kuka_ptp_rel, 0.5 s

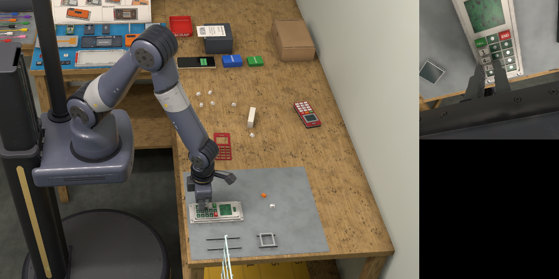R joints 34 43 104 0 32 -34, 378 -211 29, 0 0 -100, 0 -100 0, 17. Torso joints 535. Base. Camera 223 -1339 1410, 11 71 -70, 99 -11 4

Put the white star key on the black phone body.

PTP_REL {A1 -4.52, A2 -5.30, A3 2.16, A4 -0.01, A5 3.14, A6 6.70}
GRIP(21.3)
